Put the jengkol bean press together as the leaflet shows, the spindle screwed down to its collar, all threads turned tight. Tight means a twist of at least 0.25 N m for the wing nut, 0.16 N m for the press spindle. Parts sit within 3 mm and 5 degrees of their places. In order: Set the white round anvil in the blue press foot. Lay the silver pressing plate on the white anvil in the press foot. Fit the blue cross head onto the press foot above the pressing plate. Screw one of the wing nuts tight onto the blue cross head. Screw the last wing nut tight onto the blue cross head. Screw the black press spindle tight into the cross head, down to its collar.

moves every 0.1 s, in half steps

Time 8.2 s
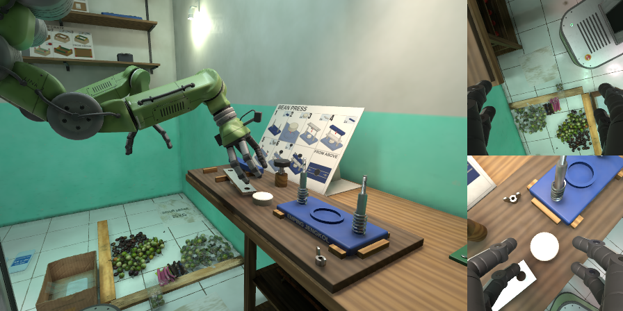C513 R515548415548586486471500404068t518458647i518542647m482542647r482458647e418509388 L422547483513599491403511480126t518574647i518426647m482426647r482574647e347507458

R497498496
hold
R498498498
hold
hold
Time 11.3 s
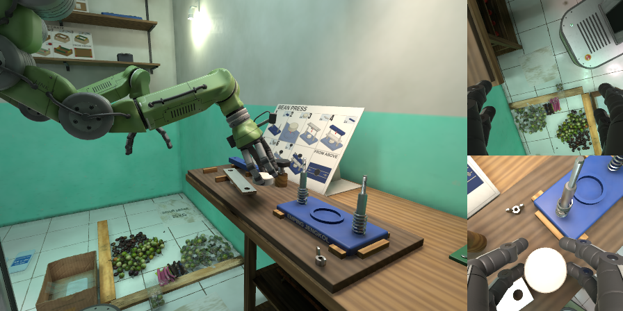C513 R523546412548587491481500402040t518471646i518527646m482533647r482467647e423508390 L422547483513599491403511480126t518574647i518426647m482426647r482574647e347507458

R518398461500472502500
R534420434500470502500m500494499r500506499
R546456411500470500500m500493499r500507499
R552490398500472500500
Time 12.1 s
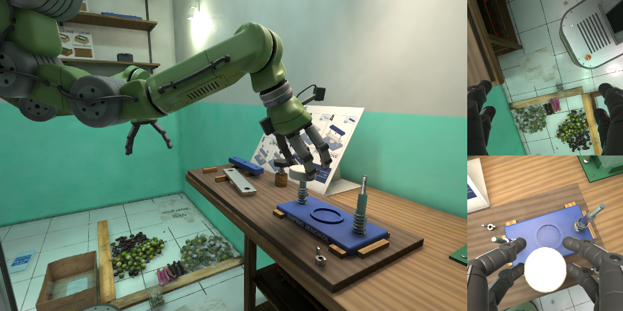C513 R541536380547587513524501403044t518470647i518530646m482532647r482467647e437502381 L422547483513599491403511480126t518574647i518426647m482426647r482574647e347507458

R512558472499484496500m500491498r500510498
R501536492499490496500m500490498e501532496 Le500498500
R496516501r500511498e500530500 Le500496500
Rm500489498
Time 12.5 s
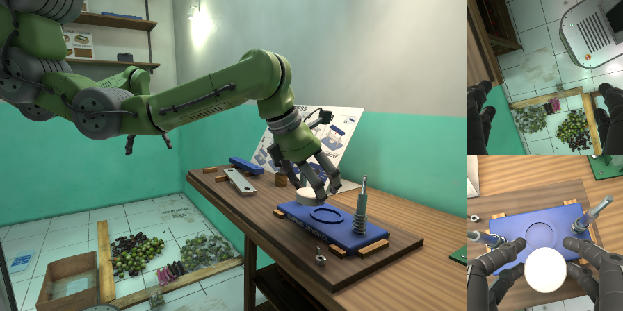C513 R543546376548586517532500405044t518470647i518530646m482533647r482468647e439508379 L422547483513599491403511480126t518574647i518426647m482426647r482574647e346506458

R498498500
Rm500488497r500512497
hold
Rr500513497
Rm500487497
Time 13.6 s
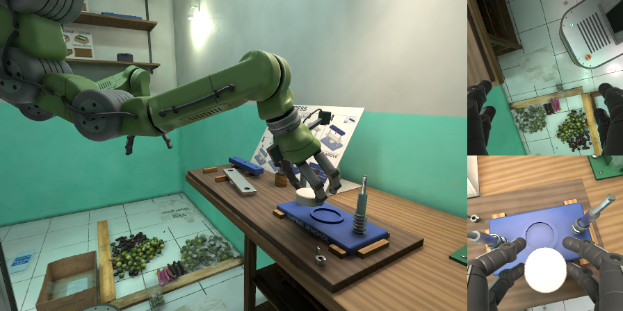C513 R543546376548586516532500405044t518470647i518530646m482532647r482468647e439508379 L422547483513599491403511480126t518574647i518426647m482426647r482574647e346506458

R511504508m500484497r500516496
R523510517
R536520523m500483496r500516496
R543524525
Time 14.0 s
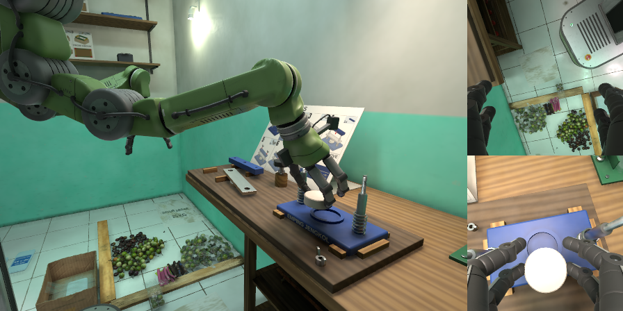C513 R549550380547587516532500405044t518470647i518530646m482532647r482468647e443508380 L422547483513599491403511480126t518574647i518426647m482426647r482574647e346506458

R543528525498500500500m500482496r500517496
R531528519
R514528510m500481496
R502522502r500518496
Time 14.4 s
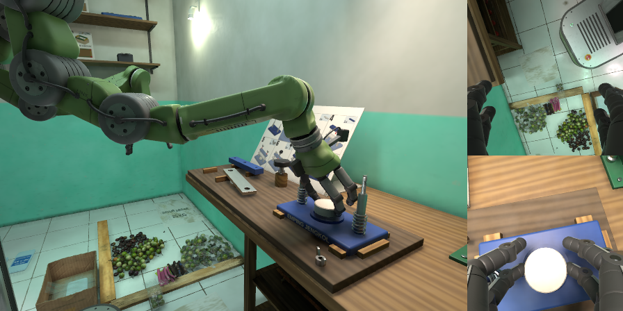C513 R555556384547587516532500405044t518470647i518530646m482532647r482468647e449509381 L422547483513599491403511480126t518574647i518426647m482426647r482574647e346506458

R498514498
R496508499m500480495
Rr500519496
hold
Rm500479495
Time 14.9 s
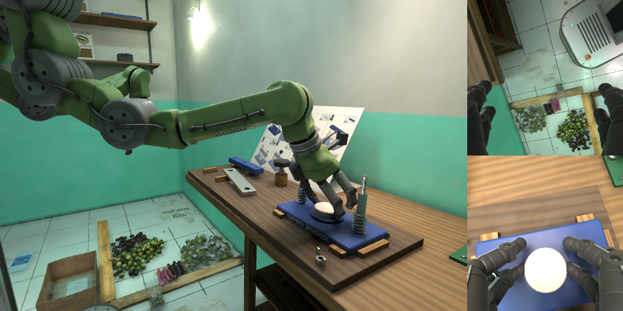C513 R555557384547587516532500405044t518470647i518530646m482532647r482468647e449512381 L422547483513599491403511480126t518574647i518426647m482426647r482574647e346506458

Rr500520495
Rt500494500i500507500m500485496r500514497
R498504500t500491500i500510500m500489497r500509497
R498506500m500491497r500508498
Rm500492498r500506498
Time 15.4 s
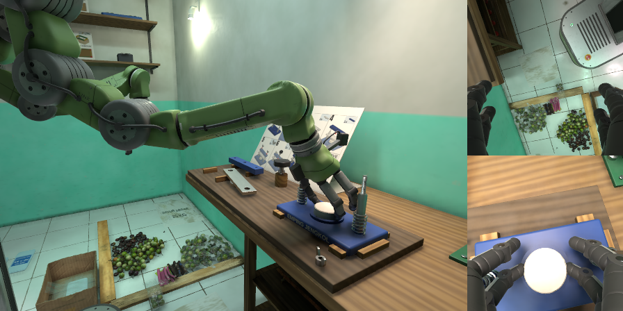C513 R556558384547587516532500405059t518462647i518537646m482532646r482468646e450512381 L422547483513599491403511480126t518574647i518426647m482426647r482574647e346506458

Rm500494498r500505499
Rm500495499r500504499
R496502501m500496499r500503500
R494500499m500497500r500501500
R491492497m500498500r500500501
R487482496m500499500r500499501
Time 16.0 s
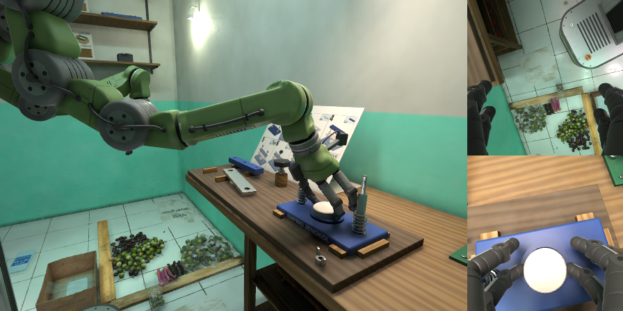C513 R555557383547587516532500405062t518461647i518539646m482533646r482466646e449513381 L422547483513599491403511480126t518574647i518426647m482426647r482574647e346506458

R477460494500502500500m500501500r500499501
R464436490500504498500m500502500r500499500
R451418488501516496500m500505501r500497500
R442406489503536493500m500506501r500496500
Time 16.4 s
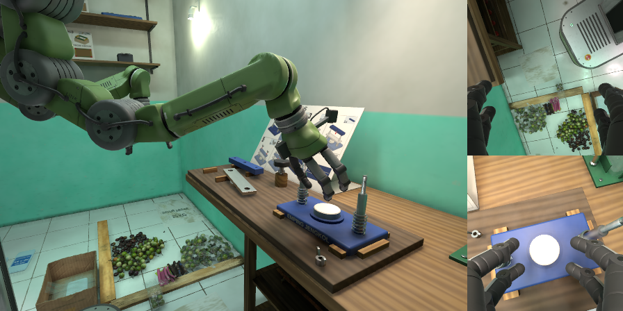C513 R547543381551585512523500403062t518461647i518539646m482536646r482464646e443512381 L422547483513599491403511480126t518574647i518426647m482426647r482574647e346506458

R430414507507548491500r500496500
R421432535511552490500
R417462560515550490500
R419492578520548487500
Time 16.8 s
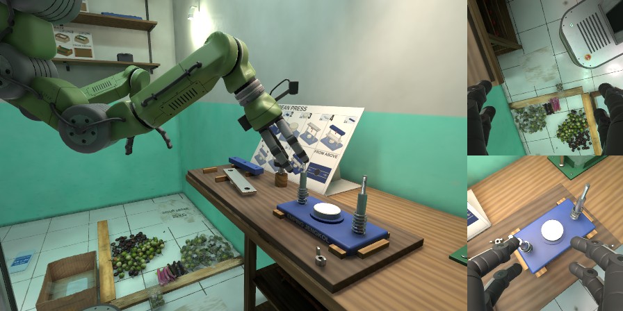C513 R533531387558581500491506401062t518461647i518539646m482539647r482461647e427515385 L422547483513599491403511480126t518574647i518426647m482426647r482574647e346506458

R425514585528544487500
R431524586538540494500
R438528581545534501500
R443530576548530506500
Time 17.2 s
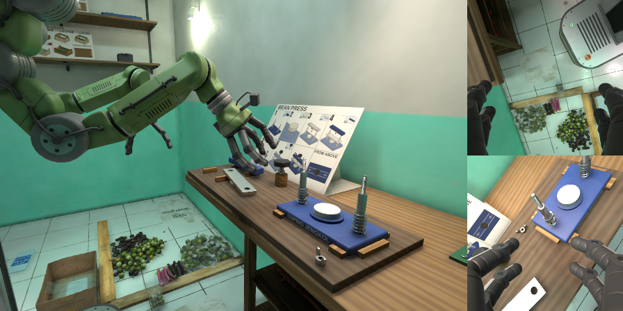C513 R517536407562578503460535416062t518461647i518539646m482539647r482461646e412520385 L422547483513599491403511480126t518574647i518426647m482426647r482574647e347506458

R445530574550528510500
R447528573549526512500
R445528576547528515500
R442530578545532517500
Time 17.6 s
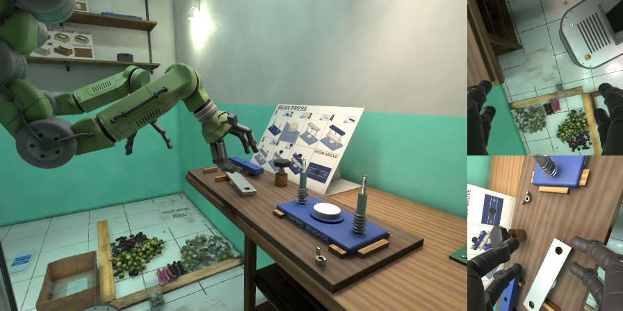C513 R505543424557580518440556443062t518461647i518539646m482539647r482461646e406522382 L422547483513599491403511480126t518574647i518426647m482426647r482574647e346506458

R442530578541532516500
R447528575537532514500
R457524562528526512500
R470514541517518507500
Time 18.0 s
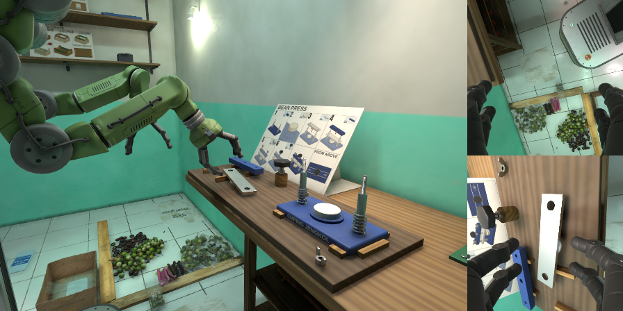C513 R495549439555580524425560471062t518461647i518539646m482539647r482461646e403524379 L422547483513599491403511480126t518574647i518426647m482426647r482574647e346506458

R483508521509510505500
R493502507
hold
R498498498500500500500
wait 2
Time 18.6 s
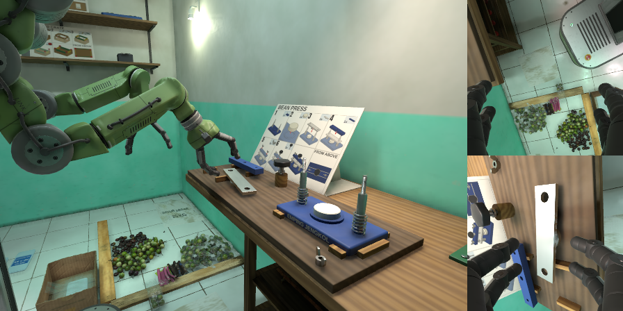C513 R493549441554580525423559475062t518461647i518539646m482539647r482461646e404524379 L422547483513599491403511480126t518574647i518426647m482426647r482574647e346506458

R504500501497500509500t500501500i500498500m500498500r500502500
R511506506495500517500t500506499i500491499m500491499r500509499
R524512510489500532500t500502500i500498500m500498500r500502500
R533520513485498545500t500505499i500494499m500494499r500506499
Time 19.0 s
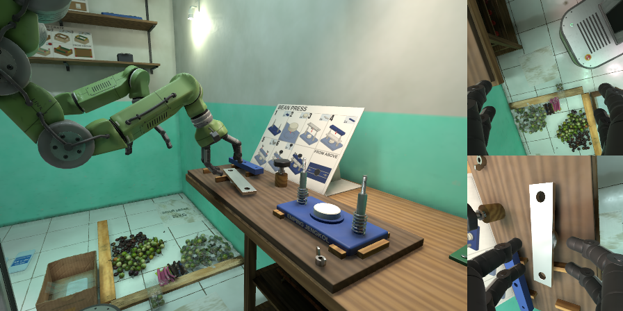C513 R497552442539590520414543472054t518464646i518535646m482534646r482466646e412523385 L422547483513599491403511480126t518574647i518426647m482426647r482574647e346506458

R537522516482498554500t500499500i500502500m500502500r500498500
R537526518481498556500
R533530515484500549500i500502501
R524538510488500538500r500499501
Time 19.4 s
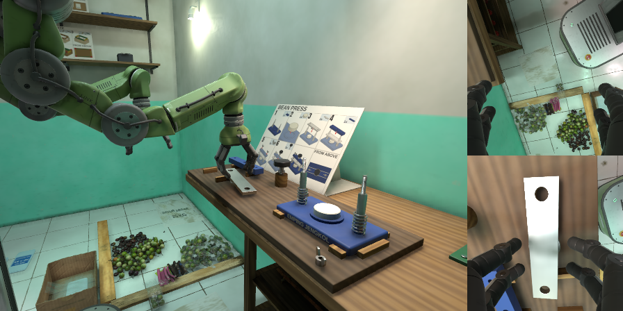C513 R504559446502600508405505468056t518464646i518536646m482536646r482464646e436515400 L422547483513599491403511480126t518574647i518426647m482426647r482574647e346506458

R509538505493500521500
R500530500
R495516497500500500500
hold
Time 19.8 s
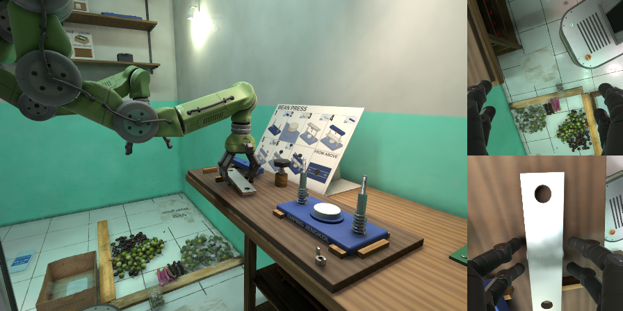C513 R504564446496600506405498468056t518464646i518536647m482536646r482464647e441513403 L422547483513599491403511480126t518574647i518426647m482426647r482574647e346506458

hold
hold
hold
hold
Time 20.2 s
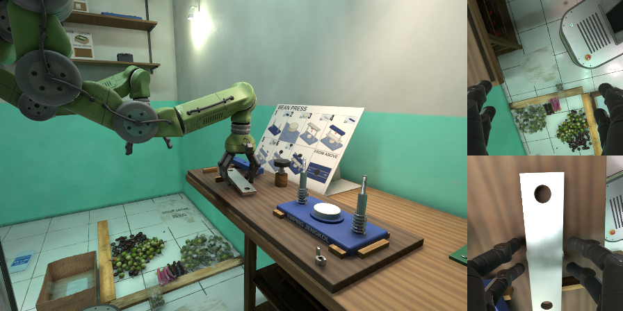C513 R504564446496600506405498468056t518464646i518536647m482536646r482464647e441514403 L422547483513599491403511480126t518574647i518426647m482426647r482574647e346506458

R498500500t500505500i500494500m500495500r500506500
R498502502t500511500i500489500m500489500r500512500
Rt500512500i500489500m500489500
Rt500506499i500490498m500490499r500510498
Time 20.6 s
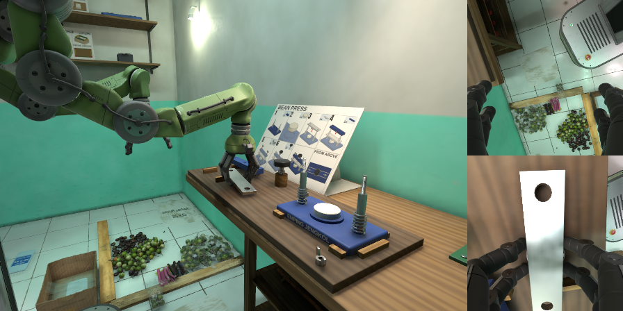C513 R504565446496600506405498468041t518472647i518529647m482529647r482472647e441514403 L422547483513599491403511480126t518574647i518426647m482426647r482574647e346506458

Rt500514495i500477492m500478493r500522492
Rt500523491i500465484m500465485r500535484
Ri500466486m500466486r500534485
Rr500533486
R498484498i500468487m500468487
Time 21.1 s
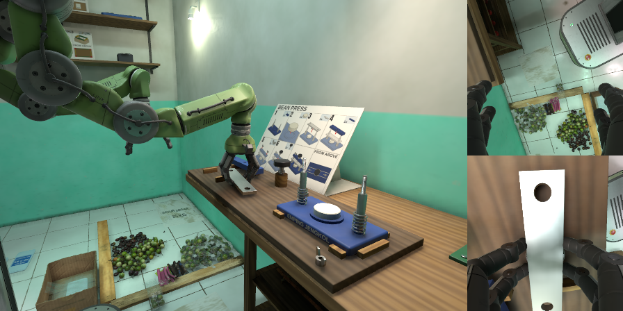C513 R504565446496600506405498468038t518473646i518527646m482527646r482473646e441514403 L422547483513599491403511480126t518574647i518426647m482426647r482574647e346506458

R498464498t500521492
R500434500500498498500r500532486
R502406498498496498500
R511392482498494498500
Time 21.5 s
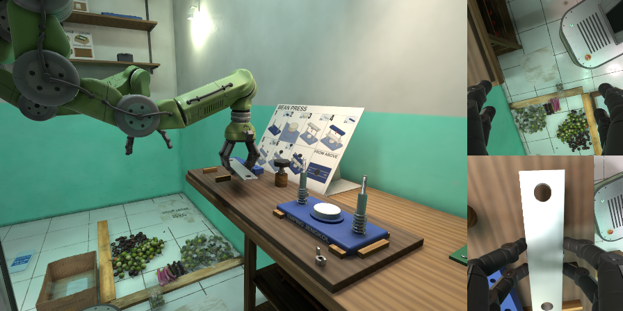C513 R505552446497600505406499466038t518473646i518527646m482527646r482474646e442509404 L422547483513599491403511480126t518574647i518426647m482426647r482574647e346506458

R526394461498494498500
R544412436498494498500
R558434420498494500500
R566456408498494500500
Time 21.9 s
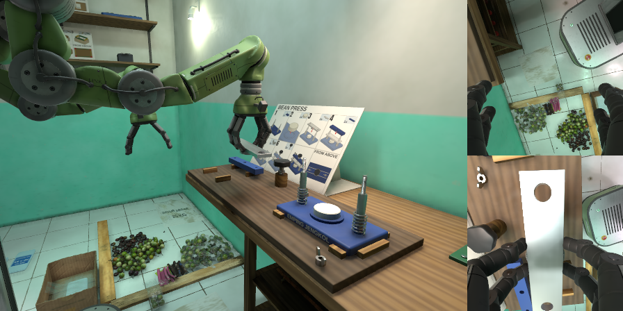C513 R513534434498600504407499462038t518473646i518527646m482527646r482474646e448496401 L422547483513599491403511480126t518574647i518426647m482426647r482574647e346506458

R571468403498494498500
R571476403498496498500
R569478404497494496500
R567480404497494496500
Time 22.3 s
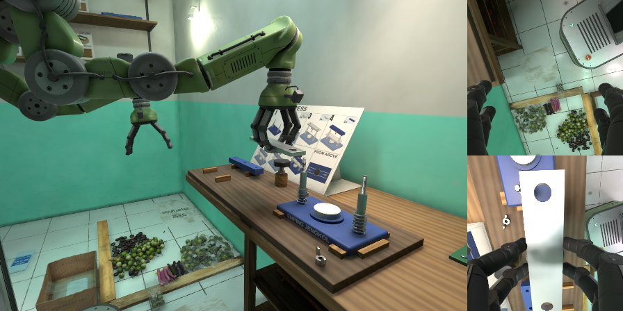C513 R529529413498600503409499458038t518473646i518527646m482527646r482474646e458489395 L422547483513599491403511480126t518574647i518426647m482426647r482574647e346506458

R569480404497494496500
R569480404497494496500
R567482404497494496500
R563496413497496496500e549454466 Le502502502
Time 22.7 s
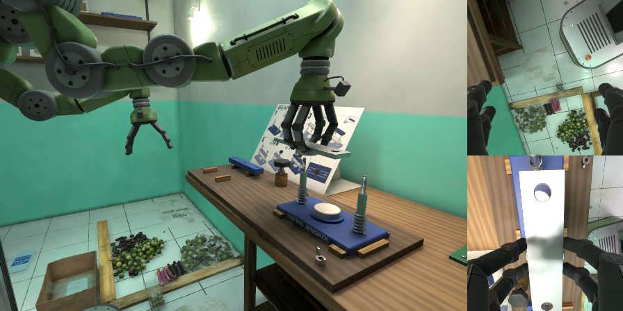C513 R543526394499600502411500455038t518473646i518527646m482527646r482474646e471482387 L422547483513599491403511480126t518574647i518426647m482426647r482574647e346506458

R555510426497496496500
R531520456
R511526482497498496500
R500516498
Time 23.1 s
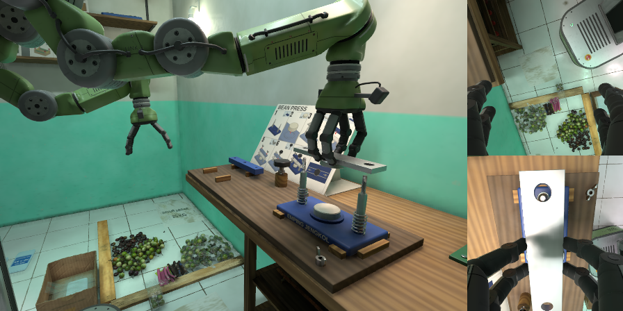C513 R553530381499600500412500452038t518473646i518527646m482527646r482474646e476478383 L422547483513599491403511480126t518574647i518426647m482426647r482574647e346507458

hold
hold
hold
R497506505
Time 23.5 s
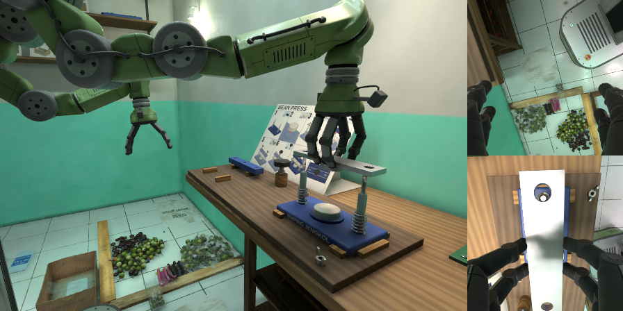C513 R553531381500600500412500452038t518473646i518527646m482527646r482474646e476479383 L422547483513599491403511480126t518574647i518426647m482426647r482574647e346507458

R495516509500502500500
R495532507
R496544503
R496542501
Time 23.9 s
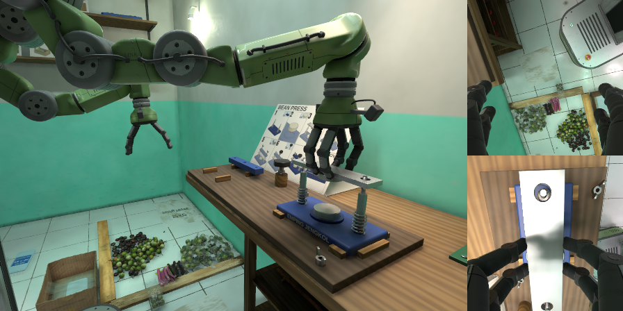C513 R553539382500600500412500453038t518473646i518527646m482527646r482474646e476483383 L422547483513599491403511480126t518574647i518426647m482426647r482574647e346507458

R496534501500500498500
R496538501
R496546501
R498538500
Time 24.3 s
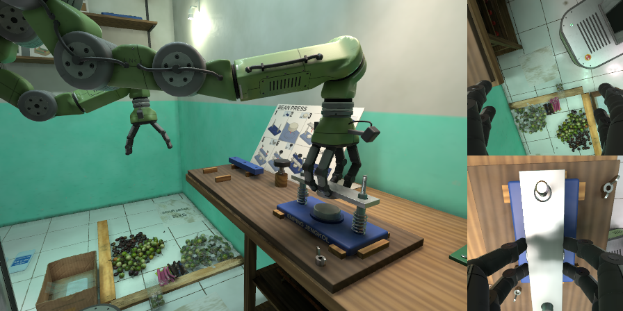C513 R553548382500600499412500453038t518473645i518527646m482527646r482474646e475488383 L422547483513599491403511480126t518574647i518426647m482426647r482574647e346507458

R498522500m500467486
R496506501
R496498501
hold
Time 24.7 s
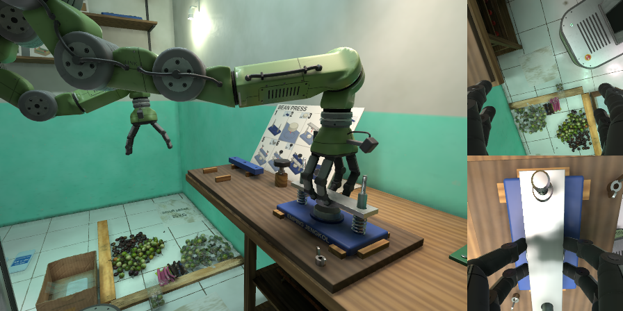C513 R553552382500600499412500453038t518473645i518527646m482527646r482474646e475490383 L422547483513599491403511480126t518574647i518426647m482426647r482574647e346507458

hold
R498500500t500511497i500482495m500482495r500517495
Rt501500500i500499500m500499500r500501500
Rt500499500i500501500m500501500r500499500
Rt500499500i500501500m500501500r500499500
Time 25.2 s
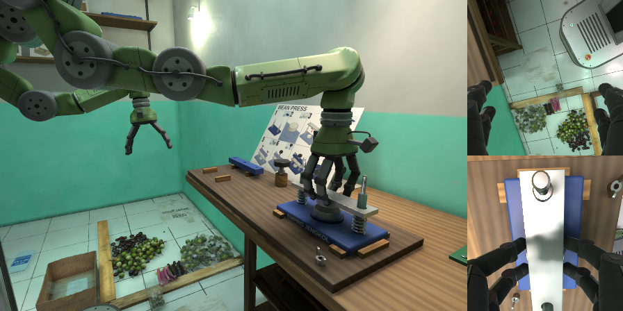C513 R553552382501600499412500453041t519472646i518529646m482529646r482472646e475490383 L422547483513599491403511480126t518574647i518426647m482426647r482574647e346507458

Rt500498500i500501500m500501500r500499500
Rt500498500i500502500m500502500r500498500
R496496501t500494500i500505500m500505500r500493500
R496492501t500495500i500506500m500506500r500494500
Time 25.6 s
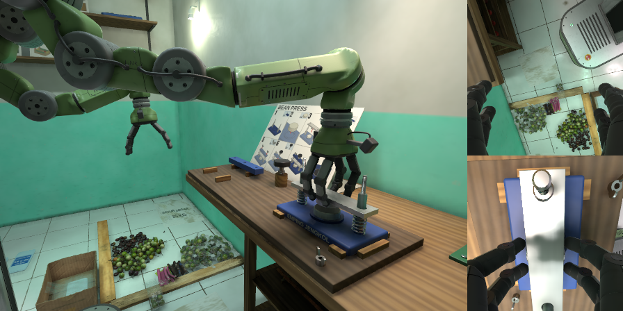C513 R553552382500600499412500453046t519469646i518531646m482531646r482470646e475490383 L422547483513599491403511480126t518574647i518426647m482426647r482574647e346507458

R496482501i500504500m500504500
R494468503500500498500
R485452521497500484500t500499500
R472444541495500470500t500500501
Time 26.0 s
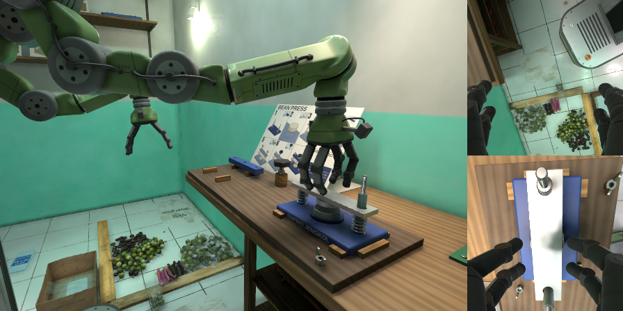C513 R551545385509600498412507453054t519465646i518535646m482535646r482465646e471491384 L423547483513599491403511480126t518574647i518426647m482426647r482574647e346507458

R454460566498500460500
R443480584499500454500
R438498595502498449500
R439506599507498446500
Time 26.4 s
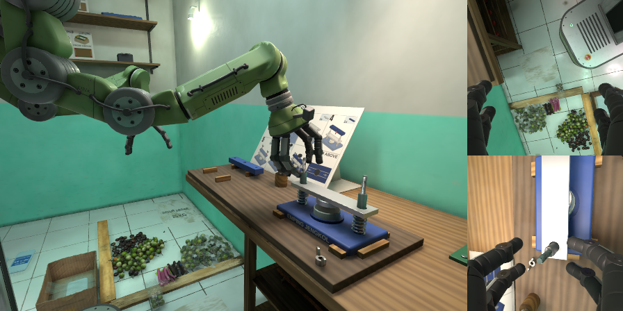C513 R541541403543590498420537452053t519465647i518535646m482535646r482465646e446507390 L422547483513599491403511480126t518574647i518426647m482426647r482574647e346506458

R437510599514496451500
R437510599518496459500
R439510601520494474500
R439508601519494491500
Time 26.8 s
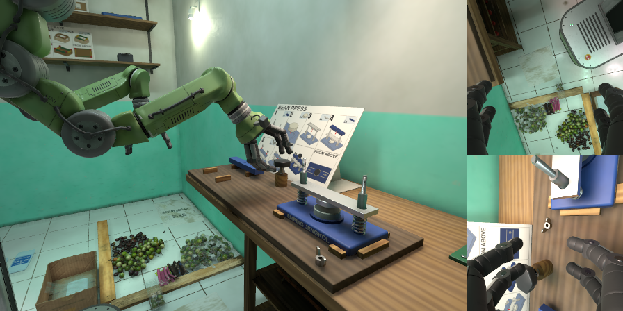C513 R529542425564577510434561456053t519465647i518535646m482535646r482465646e423518390 L422547483513599491403511480126t518574647i518426647m482426647r482574647e347506458

R441508601518492501500
R443508600521490507500
R443510598524490508500
R443510598524490510500
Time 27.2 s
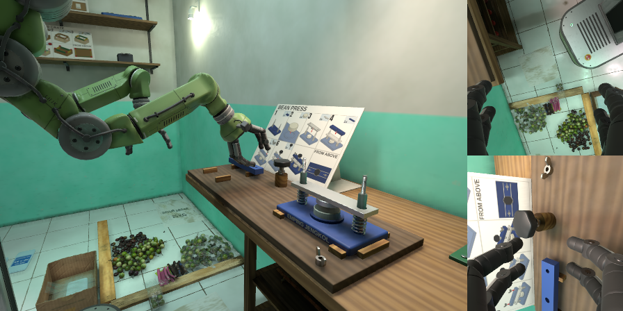C513 R517544447559577525434564462053t519465647i518535646m482535646r482465646e419520390 L422547483513599491403511480126t518574647i518426647m482426647r482574647e347507458

R443508598522490511500
R443506598518492509500
R446506592513494506500
R453506583509496503500
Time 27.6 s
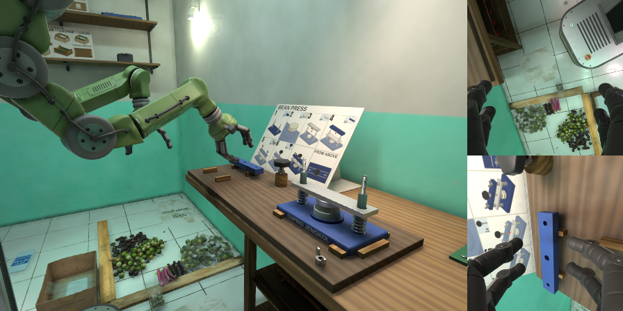C513 R505546468554576536432565466053t519465647i518535646m482535646r482465646e419521393 L422547483513599491403511480126t518574647i518426647m482426647r482574647e346507458

R464506563
R476502538502498502500
R487500518
hold
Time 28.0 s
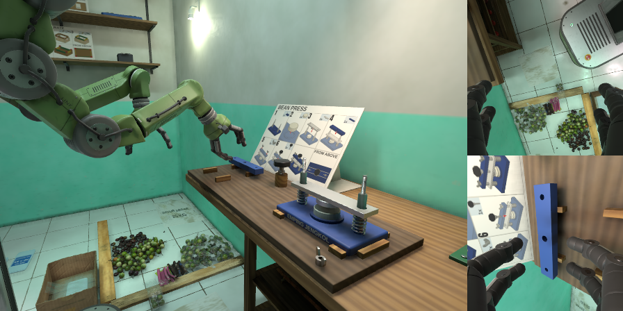C513 R501546476553576538432565466053t519465647i518535646m482535646r482465646e420521396 L422547483513599491403511480126t518574647i518426647m482426647r482574647e346507458

hold
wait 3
R500500498
hold
hold
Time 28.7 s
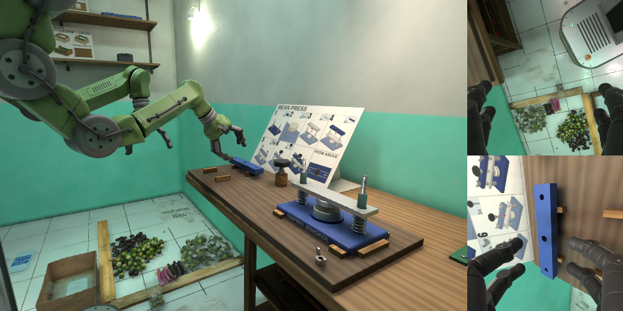C513 R501547476553576538432564466053t519465647i518535646m482535646r482465646e420521396 L422547483513599491403511480126t518574647i518426647m482426647r482574647e346507458

R504500501495500507500t500502500i500499500m500499500r500501500
R511504506488500516500i500498500m500498500r500503500
R521512515479500530500t500507499i500490499m500490499r500510499
R530518521470500541500t500501500i500499500m500500501r500501500
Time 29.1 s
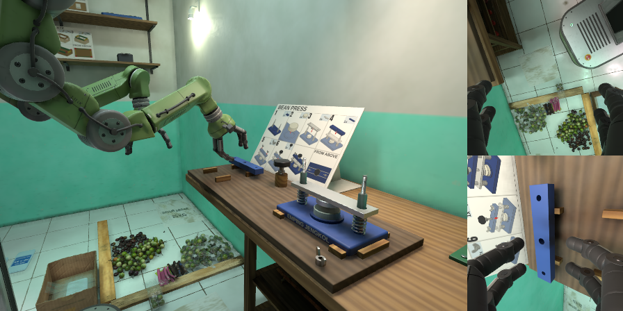C513 R503549477543585531425552461048t519468647i518533646m482533646r482468646e427517403 L422547483513599491403511480126t518574647i518426647m482426647r482574647e346507458

R535518527465500548500t500506499i500492499m500493499r500507499
R535520527465500548500t500498501i500503501m500502501r500497501
R532528521469502544500t500498500
R525536516474502537500
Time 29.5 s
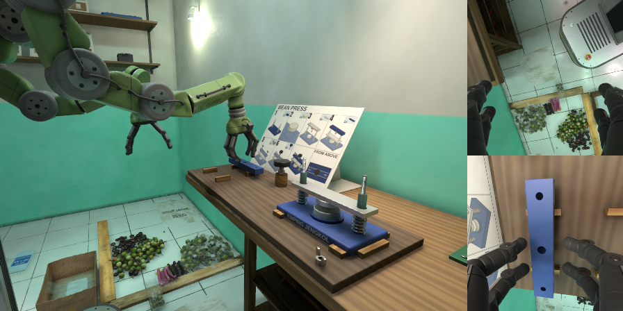C513 R510555482510599507413512453045t519470647i518530646m482530647r482470647e449500423 L422547483513599491403511480126t518574647i518426647m482426647r482574647e346507458

R514534510483500523500r500498500
R503528504
R498516498
hold
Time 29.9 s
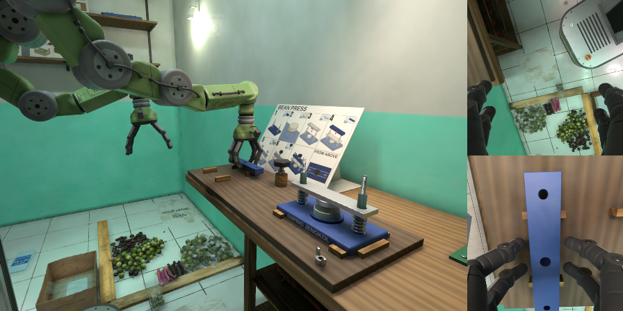C513 R512561483500600499412499452048t519468646i518532647m482531647r482468647e456494429 L422547483513599491403511480126t518574647i518426647m482426647r482574647e346507458

R498498498
hold
hold
hold
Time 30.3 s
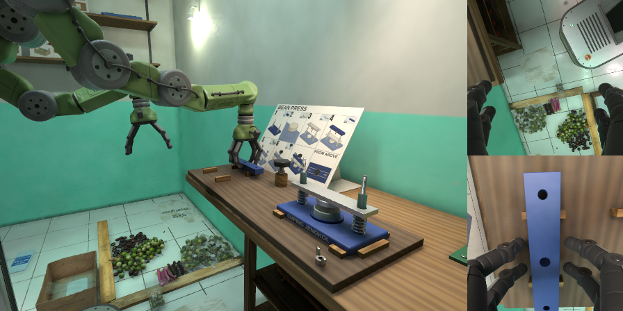C513 R511561483500600500412500452048t519468646i518532647m482531647r482468647e456494429 L422547483513599491403511480126t518574647i518426647m482426647r482574647e346507458

R498500500t500505500i500495500m500495500r500505500
R498502500t500510500i500489500m500489500r500511500
Rt500512500i500488500m500488500r500512500
R498498500t500503500i500494499m500494499r500505499
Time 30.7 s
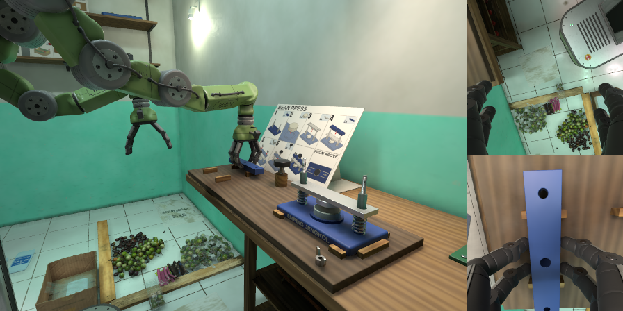C513 R511562483500600500412500452033t519476647i518525647m482525647r482475647e456494429 L422547483513599491403511480126t518574647i518426647m482426647r482574647e346507458

Rt500510496i500483494m500483493r500516494
Rt500520491i500470486m500469486r500529487
Rt500525489i500465483m500465482r500535483
Rt500525489i500465483m500464482r500535483
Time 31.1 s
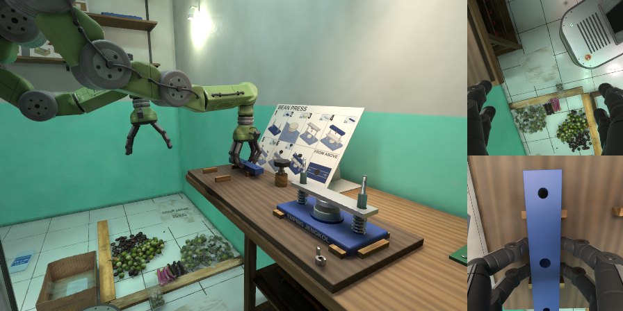C513 R511562483500600500412500452030t519477646i518523646m482523646r482477646e456495429 L422547483513599491403511480126t518574647i518426647m482426647r482574647e346507458

R498484498i500465483r500535483
R500468498
R502436498502500500500
R502414489
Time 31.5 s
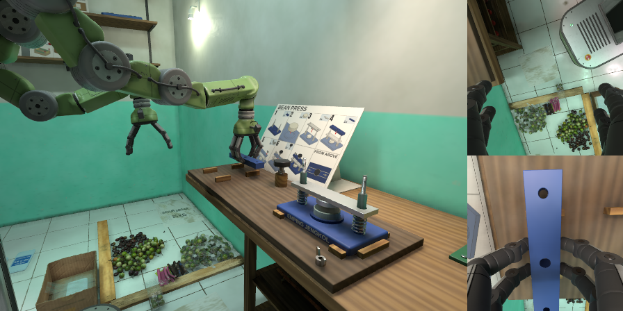C513 R512555483500600500412500452029t519477646i518523646m482523646r482477646e456493429 L423547483513599491403511480126t518574647i518426647m482426647r482574647e346507458

R509398466
R519402444
R530420424
R534442411
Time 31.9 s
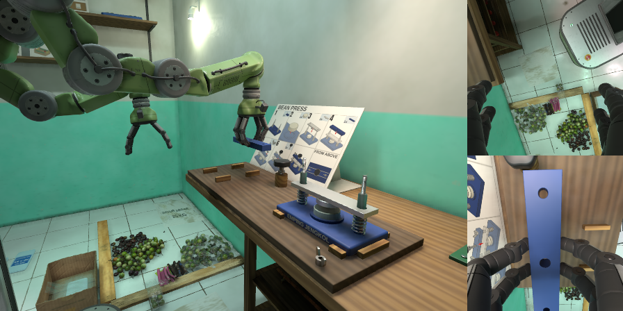C513 R517538470500600501412501452029t519477646i518523646m482523646r482477646e457488423 L422547483513599491403511480126t518574647i518426647m482426647r482574647e346506458

R539458402
R538468399
R538474397
R538476399
